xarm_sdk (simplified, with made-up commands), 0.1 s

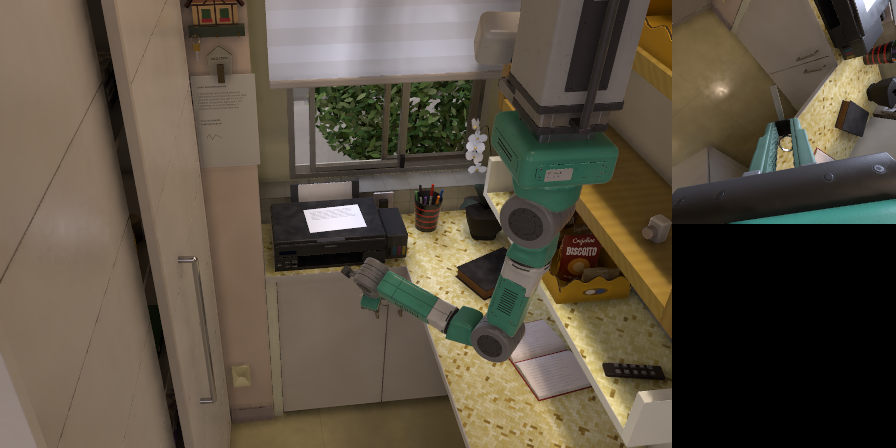R 372 236 1069, 53 -19 -83, 73 -40 56, 17. Base. Camera -1076 560 2374, 81 -11 -58, -13 -99 1
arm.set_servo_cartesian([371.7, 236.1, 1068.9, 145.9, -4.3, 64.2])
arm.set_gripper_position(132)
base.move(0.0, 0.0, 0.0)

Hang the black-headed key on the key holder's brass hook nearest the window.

arm.set_servo_cartesian([379.9, 277.7, 1111.0, 139.8, 0.3, 72.5])
arm.set_gripper_position(2)
base.move(-0.1, 0.0, 0.0)
